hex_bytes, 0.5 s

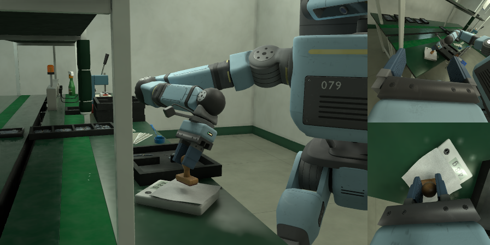R 3 276 957, -41 85 -32, -60 0 80, 30. L 354 19 637, -89 7 44, 43 -15 89, 94. Camera 391, 0 18 98, 100 0 0

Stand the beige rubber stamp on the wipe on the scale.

7837FB8D4800800800FFF800800801800800800000
